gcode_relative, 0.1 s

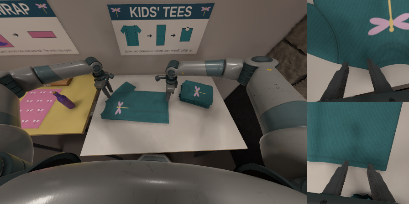R 591 -77 49, 0 0 -100, 100 -1 0, 45. L 597 361 51, 0 0 -100, -100 1 0, 45. Base. Head 3 56. Camera 128 5 668, 55 3 -83, 5 -100 0

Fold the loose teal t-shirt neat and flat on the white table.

T1 G91 G1 X0.5 Y0.0 Z-6.4
T2 G91 G1 X0.5 Y0.0 Z-5.7
